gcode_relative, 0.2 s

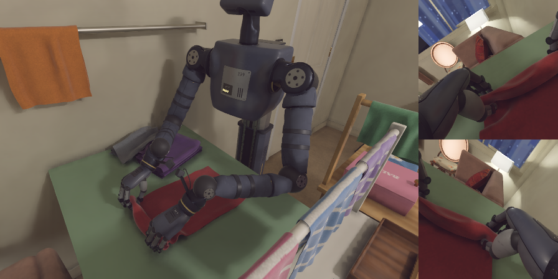R 576 -81 827, 25 13 -96, 96 -16 23, 10, tips 16 38 123, 21 61 125, 4 64 125, -13 60 122, -28 61 109. L 605 87 827, 19 -21 -96, -96 16 -23, 17, tips 15 -30 124, 21 -62 125, 4 -62 125, -13 -62 122, -28 -64 109. Base. Camera 828 459 1441, -66 -54 -53, -65 76 3

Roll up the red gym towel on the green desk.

T1 G91 G1 X-3.1 Y0.4 Z4.0 A-1.0 B-6.5 C0.1 S0.0
T1 M100 (thumb) 0.2 0.9 -0.3
T2 G91 G1 X-3.2 Y0.2 Z3.0 A-1.2 B-6.7 C0.1 S12.3
T2 M100 (thumb) 0.8 -6.1 -1.4
T2 M100 (index) -1.0 2.1 -0.5
T2 M100 (middle) 0.0 1.9 -0.5
T2 M100 (ring) 0.0 4.8 0.0
T2 M100 (little) 0.0 5.1 0.0
